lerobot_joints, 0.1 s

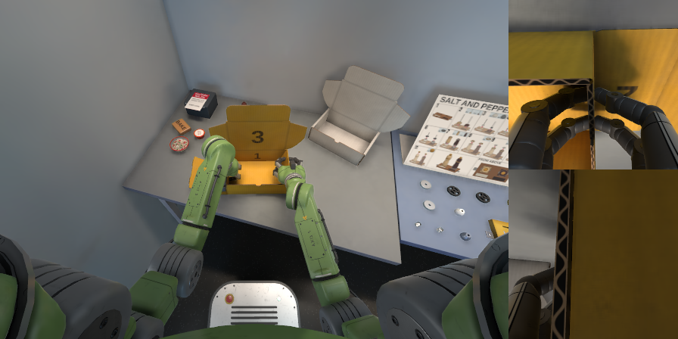R joints -13 -22 26 96 152 53 93, 571 -126 51, 83 1 -55, -2 100 0, 17, tips 18 -13 143, 18 20 145, -18 9 145, -18 -13 144. L joints -14 -11 48 68 30 -107 -44, 542 100 19, 30 0 -95, 3 100 1, 0, tips 18 6 142, 18 -8 142, -18 -7 140, -18 7 140. Torso joints 703. Base. Head 0 57. Camera 94 1 737, 55 0 -84, 0 -100 0
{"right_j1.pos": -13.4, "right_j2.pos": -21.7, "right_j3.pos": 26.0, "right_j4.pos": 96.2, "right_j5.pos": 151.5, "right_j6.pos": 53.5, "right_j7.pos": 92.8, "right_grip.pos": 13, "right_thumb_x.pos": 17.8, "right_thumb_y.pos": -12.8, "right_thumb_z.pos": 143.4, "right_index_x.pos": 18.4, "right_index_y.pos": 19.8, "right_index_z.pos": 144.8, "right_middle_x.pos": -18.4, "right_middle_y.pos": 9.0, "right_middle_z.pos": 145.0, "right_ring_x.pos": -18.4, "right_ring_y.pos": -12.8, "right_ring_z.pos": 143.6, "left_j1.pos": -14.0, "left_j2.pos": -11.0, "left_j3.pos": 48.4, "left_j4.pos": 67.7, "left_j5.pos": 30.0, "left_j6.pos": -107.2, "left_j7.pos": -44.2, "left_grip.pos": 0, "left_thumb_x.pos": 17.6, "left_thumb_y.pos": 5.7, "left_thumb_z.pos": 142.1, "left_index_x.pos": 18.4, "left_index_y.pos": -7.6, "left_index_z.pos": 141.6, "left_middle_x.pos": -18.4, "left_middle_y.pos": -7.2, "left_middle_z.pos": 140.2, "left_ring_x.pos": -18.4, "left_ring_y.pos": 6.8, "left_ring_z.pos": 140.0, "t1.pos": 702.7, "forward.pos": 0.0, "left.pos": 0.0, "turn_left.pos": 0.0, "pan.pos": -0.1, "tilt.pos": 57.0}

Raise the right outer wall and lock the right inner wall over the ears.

{"right_j1.pos": -13.0, "right_j2.pos": -20.5, "right_j3.pos": 24.5, "right_j4.pos": 93.8, "right_j5.pos": 152.2, "right_j6.pos": 51.6, "right_j7.pos": 93.8, "right_grip.pos": 1, "right_thumb_x.pos": 18.8, "right_thumb_y.pos": -0.8, "right_thumb_z.pos": 137.7, "right_index_x.pos": 18.4, "right_index_y.pos": -4.8, "right_index_z.pos": 133.9, "right_middle_x.pos": -18.4, "right_middle_y.pos": -16.9, "right_middle_z.pos": 130.1, "right_ring_x.pos": -18.4, "right_ring_y.pos": 8.2, "right_ring_z.pos": 133.7, "left_j1.pos": -13.9, "left_j2.pos": -10.7, "left_j3.pos": 46.6, "left_j4.pos": 67.0, "left_j5.pos": 29.0, "left_j6.pos": -104.8, "left_j7.pos": -45.3, "left_grip.pos": 0, "left_thumb_x.pos": 17.6, "left_thumb_y.pos": 0.8, "left_thumb_z.pos": 141.2, "left_index_x.pos": 18.4, "left_index_y.pos": 6.9, "left_index_z.pos": 135.4, "left_middle_x.pos": -18.4, "left_middle_y.pos": 4.7, "left_middle_z.pos": 134.4, "left_ring_x.pos": -18.4, "left_ring_y.pos": -4.9, "left_ring_z.pos": 134.5, "t1.pos": 700.9, "forward.pos": -0.1, "left.pos": 0.0, "turn_left.pos": 0.0, "pan.pos": -0.1, "tilt.pos": 57.0}
